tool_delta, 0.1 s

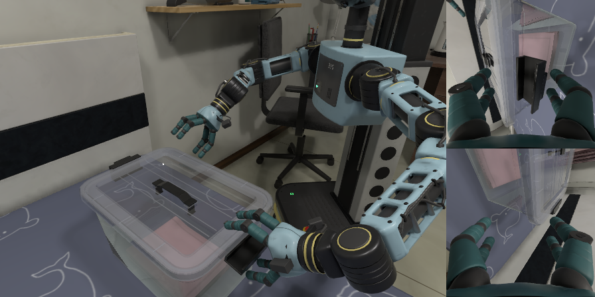R -107 398 779, -65 62 -45, -51 -79 -35, 92, tips 19 -54 131, 19 54 131, -19 54 131, -19 -55 131. L 46 424 394, -66 50 57, 38 87 -32, 92, tips 19 54 131, 19 -54 131, -19 -54 131, -19 54 131. Camera 833, 0 47 88, 100 0 0

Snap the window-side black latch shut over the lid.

R500500500500500500501t500500500i500501500m500501500r500500500 L501487503500500500499t500500500i500500500m500500500r500500500
